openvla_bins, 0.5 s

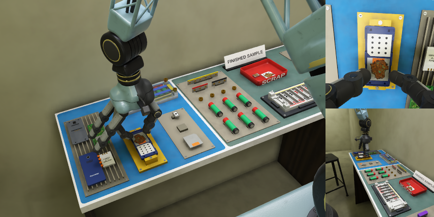R -72 63 914, 7 78 63, -91 30 -27, 29, tips 0 -27 175, 30 125 157, 0 25 178, -30 124 157. Base. Camera 670, -7 -78 -62

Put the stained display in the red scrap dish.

128 133 132 128 128 128 48 128 128 128 128 128 128 128 128 128 128 128 128 128 128 128
